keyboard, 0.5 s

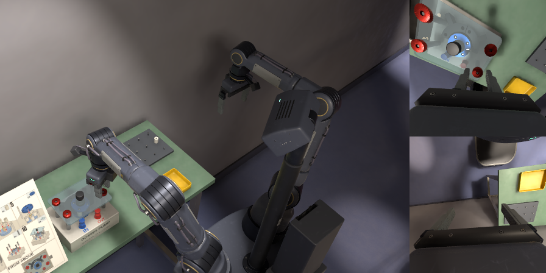R 253 1223 1399, 0 100 0, -74 0 -67, 110. L -164 1326 1046, 0 100 0, 40 0 92, 38. Base. Camera 1479, 9 71 70, 99 -12 0

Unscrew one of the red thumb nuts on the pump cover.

L> f8 x38
